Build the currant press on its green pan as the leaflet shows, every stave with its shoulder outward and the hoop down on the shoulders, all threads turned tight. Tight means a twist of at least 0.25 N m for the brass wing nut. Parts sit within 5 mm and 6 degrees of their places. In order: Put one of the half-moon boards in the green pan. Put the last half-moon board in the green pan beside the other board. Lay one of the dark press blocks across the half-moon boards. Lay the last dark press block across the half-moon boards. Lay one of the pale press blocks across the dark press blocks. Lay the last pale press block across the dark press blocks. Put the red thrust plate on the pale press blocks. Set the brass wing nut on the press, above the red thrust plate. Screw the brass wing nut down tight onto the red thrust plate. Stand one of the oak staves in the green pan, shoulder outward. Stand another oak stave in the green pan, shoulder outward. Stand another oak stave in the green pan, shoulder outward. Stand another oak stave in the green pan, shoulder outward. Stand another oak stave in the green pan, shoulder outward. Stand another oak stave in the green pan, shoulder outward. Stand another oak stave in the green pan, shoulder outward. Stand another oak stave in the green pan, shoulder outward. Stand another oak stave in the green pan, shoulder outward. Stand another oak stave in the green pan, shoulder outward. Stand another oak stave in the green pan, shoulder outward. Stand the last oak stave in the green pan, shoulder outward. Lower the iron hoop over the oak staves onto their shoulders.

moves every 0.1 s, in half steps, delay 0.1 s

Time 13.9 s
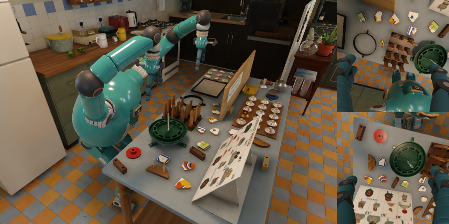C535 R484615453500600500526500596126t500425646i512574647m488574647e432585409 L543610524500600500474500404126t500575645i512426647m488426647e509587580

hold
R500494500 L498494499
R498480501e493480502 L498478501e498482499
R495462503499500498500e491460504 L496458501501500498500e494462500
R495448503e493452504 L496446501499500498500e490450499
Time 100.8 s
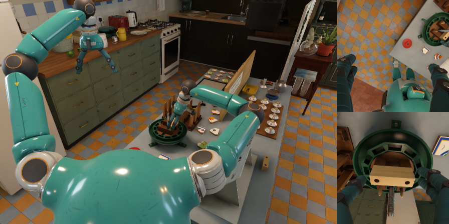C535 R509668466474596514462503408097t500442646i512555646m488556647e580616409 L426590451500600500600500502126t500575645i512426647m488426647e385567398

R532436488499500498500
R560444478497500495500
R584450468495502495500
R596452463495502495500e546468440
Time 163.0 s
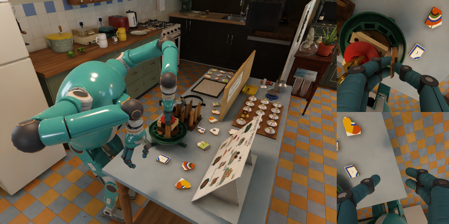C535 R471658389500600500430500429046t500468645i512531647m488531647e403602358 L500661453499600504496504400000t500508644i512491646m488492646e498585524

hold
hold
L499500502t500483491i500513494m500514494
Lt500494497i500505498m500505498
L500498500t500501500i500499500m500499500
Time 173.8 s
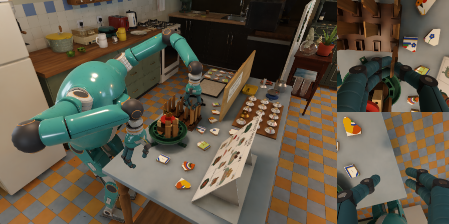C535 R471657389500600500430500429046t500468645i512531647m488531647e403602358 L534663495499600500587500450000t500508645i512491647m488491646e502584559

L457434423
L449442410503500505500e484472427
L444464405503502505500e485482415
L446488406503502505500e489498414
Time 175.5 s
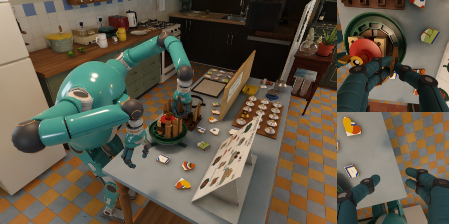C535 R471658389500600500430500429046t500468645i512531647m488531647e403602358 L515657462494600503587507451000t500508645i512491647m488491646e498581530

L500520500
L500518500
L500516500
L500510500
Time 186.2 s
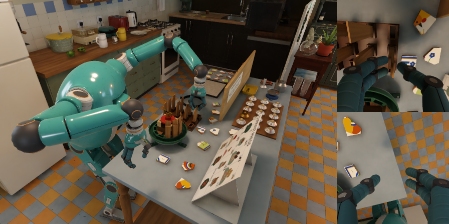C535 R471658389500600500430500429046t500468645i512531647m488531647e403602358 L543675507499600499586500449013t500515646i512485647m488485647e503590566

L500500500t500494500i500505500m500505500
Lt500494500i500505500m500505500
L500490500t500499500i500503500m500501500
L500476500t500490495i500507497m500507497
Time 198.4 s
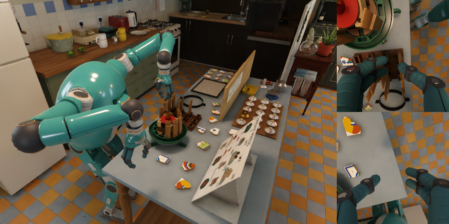C535 R471657389500600500430500429046t500468645i512531647m488531647e402602358 L495658513500600499419501558018t500518645i512483646m488482646e494591590

L504564528502486501500
L504564509
L500552500
L498532499
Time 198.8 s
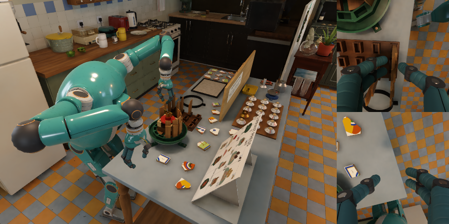C535 R471658389500600500430500429046t500468645i512531647m488531647e403602358 L496670519499600500414500551018t500518645i512483646m488482646e495596592

L500514500
hold
hold
hold
hold
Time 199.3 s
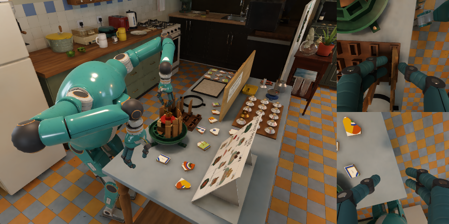C535 R471658389500600500430500429046t500468645i512531647m488531647e403602358 L496674519499600500414500551018t500518645i512483646m488482646e496598592

Lt500496500i500504500m500504500
L498500501
Li500504500m500504500
Lt500496500i500505500m500505500
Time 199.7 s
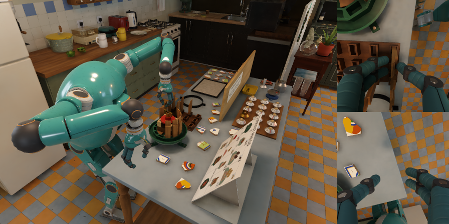C535 R471658389500600500430500429046t500468645i512531647m488531647e403602358 L495674519499600500414500551012t500515645i512485646m488485646e496598592

hold
L500498500t500496500i500505500m500505500
L500488500t500496501i500505500m500505500
L500474500t500501500i500505500m500505500
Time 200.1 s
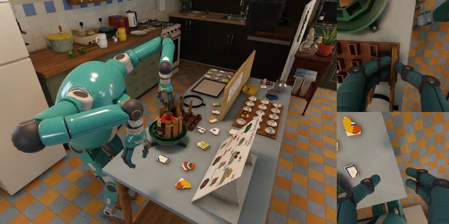C535 R471658389500600500430500429046t500468645i512531647m488531647e403602358 L495674519499600500414500551004t500511645i512490647m488490647e496598592

L500452500t500496498i500503498m500503498e485472500
L495434496t500486493i500510495m500510495
L474436488t500477488i500515492m500515492
L450452477t500476486i500517491m500517491
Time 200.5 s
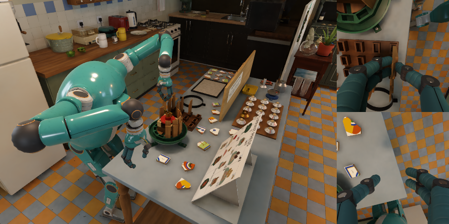C535 R471658389500600500430500429046t500468645i512531647m488531647e403602358 L494663518500600500414500551001t500510645i512492646m488492646e493593593

L424468466499500498500t500477487i500518491m500518491
L407478455
L415480442499500498500e517454420
L438478432499500498500e515454411
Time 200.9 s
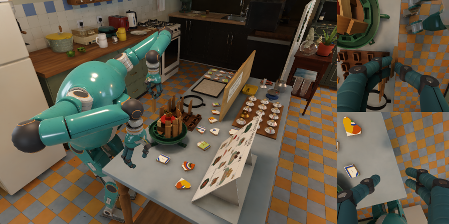C535 R471658389500600500430500429046t500468645i512531647m488531647e403602358 L477656510501600499414502551000t500509644i512492646m488492646e495587585

L480478417e518470409
L518480407498500499500e518488414
L545482409497500497500e516498430
L557486418e513504441
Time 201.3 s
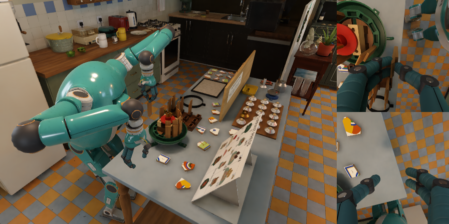C535 R471658389500600500430500429046t500468645i512531647m488531647e403602358 L475651492503600499414503551000t500509644i512492646m488492646e498580565

L549496437
L535510458
L518518480
L506522493
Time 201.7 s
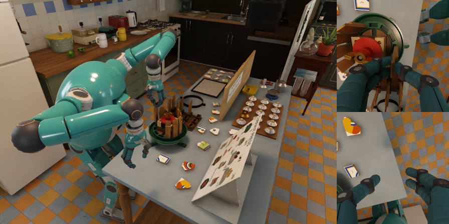C535 R471658389500600500430500429046t500468645i512531647m488531647e403602358 L484651480504600498414504551000t500509644i512492646m488492646e501582553

L498516499499500498500
hold
hold
hold
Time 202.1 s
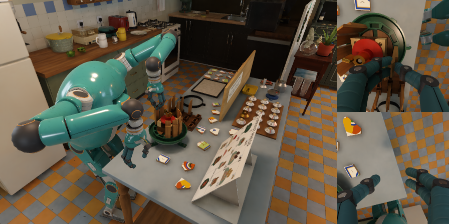C535 R471658389500600500430500429046t500468645i512531647m488531647e403602358 L485654480505600497414506551000t500509644i512492646m488492646e502583552

L502506501
L502512501499498502500
L500516500
L500516500
L500518500
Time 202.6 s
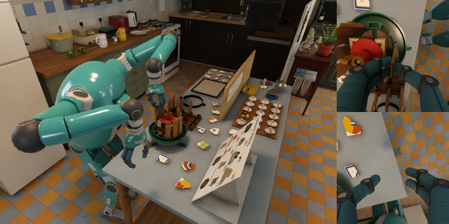C535 R471658389500600500430500429046t500468645i512531647m488531647e403602358 L485656480504600497413505550000t500509644i512492646m488492646e502584552

L500518500
L500518500
L500518500
hold
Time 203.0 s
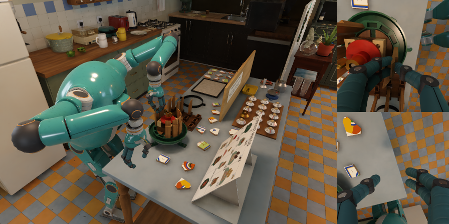C535 R471658389500600500430500429046t500468645i512531647m488531647e403602358 L485660480504600497414505550000t500509644i512492646m488492646e503586552

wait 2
Lt500483492i500514494m500514494
Lt500494497i500505498m500505498
Lt500501500i500499500m500499500
L500500500t500502500i500498500m500498500
Lt500503500i500497500m500497500
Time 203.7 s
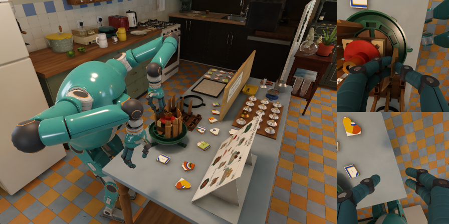C535 R471658389500600500430500429046t500468645i512531647m488531647e403602358 L485661480504600497414505550002t500510645i512491646m488491646e504587551

L500498500t500504500i500496500m500496500
L500488500t500507500i500493500m500493500
L500474500t500505500e490480505
L500448500
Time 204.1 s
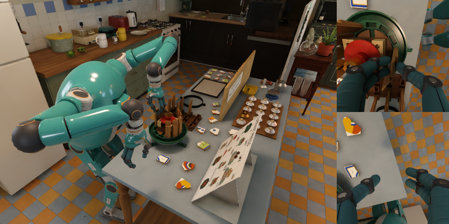C535 R471658389500600500430500429046t500468645i512531647m488531647e403602358 L485660480504600497414505550011t500515645i512487646m488487646e503587552

L503430505
L516442523
L531466544502500501500t500501501
L548498566501500502500
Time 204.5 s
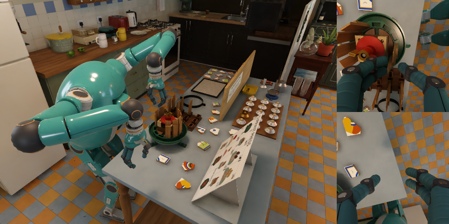C535 R471658389500600500430500429046t500468645i512531647m488531647e403602358 L486648482504600497414505550018t500518645i512483646m488483646e500581556

L559522584503500505500e498530589
L567534594e490532595
L568534596503500503500e482530591
L568534598
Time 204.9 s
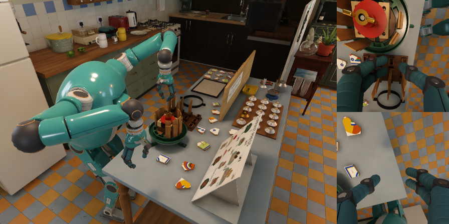C535 R471658389500600500430500429046t500468645i512531647m488531647e403602358 L498651498502600498413503550019t500519646i512483646m488483646e499587574

L567534594501500502500
L558540581503500503500
L545546563
L526560534
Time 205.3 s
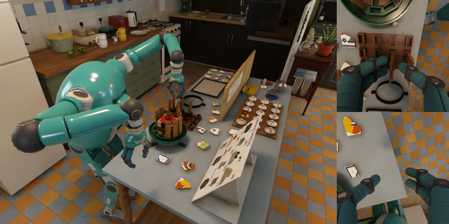C535 R471657389500600500430500429046t500468645i512531647m488531647e403602358 L514660520499600500413499550019t500519646i512483646m488483646e494596593

L509570513e505522505
L501560502e507514498
L500538500
L501518498
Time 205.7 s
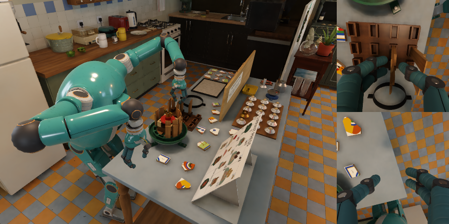C535 R471657389500600500430500429046t500468645i512531647m488531647e403602358 L516672523499600500413499550019t500519646i512483646m488483646e495599594

hold
L500500500
hold
Lt500495500i500504500m500504500
Lt500494500i500505500m500505500
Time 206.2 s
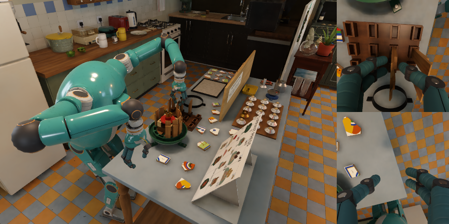C535 R471658389500600500430500429046t500468645i512531647m488531647e403602358 L516674523499600500413500550019t500519646i512483646m488483646e495600594

Lt500494500
Lt500494500i500505500m500505500
Lt500494500i500505500m500505500
Lt500494500i500505500m500505500
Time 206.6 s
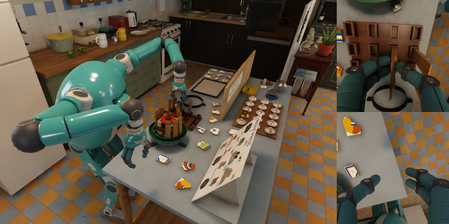C535 R471658389500600500430500429046t500468645i512531647m488531647e403602358 L516674523499600500413500550006t500511646i512488647m488488647e495600594

L500498500t500499500i500502500m500502500
L500488500t500490495i500507497m500507497
L501474498t500481489i500514493m500514493
L501448498t500475485i500519490m500519490
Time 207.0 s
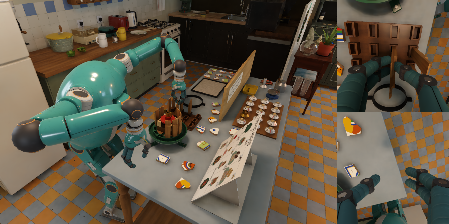C535 R471658389500600500430500429046t500468645i512531647m488531647e403602358 L516672523500600500413500550001t500508645i512490647m488490646e495599594

L497426495
L487410480500494500500i500519491m500519491
L474404459500488500500e499458473
L465402446501486498500e501448459
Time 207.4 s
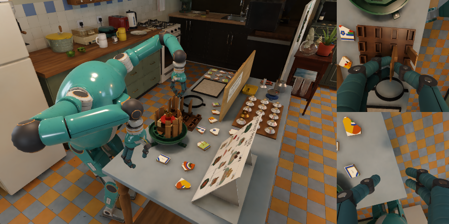C535 R471658389500600500430500429046t500468645i512531647m488531647e403602358 L513653519500600500411500546000t500508645i512491646m488491646e494592591

L463404440501484498500e504450451
L460406435499482498500e501448444
L457414434498480499500e501450440
L454418429500480500500e499450431
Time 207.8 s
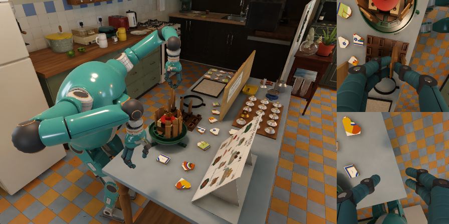C535 R471658389500600500430500429046t500468645i512531647m488531647e403602358 L506635507502600500407502536000t500508645i512491646m488491646e494584583

L450430421501478498500e494448426
L446450414499476498500e493454417
L442464411499474498500e489458416
L444488413499474498500e489468416
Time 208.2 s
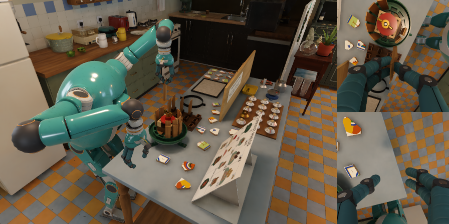C535 R471658389500600500430500429046t500468645i512531647m488531647e403602358 L494622489503600500402503519000t500508645i512491646m488491646e493572566

L448508419499476498500e487474421
L457536434499482498500
L468562451498486499500
L485590473498492499500
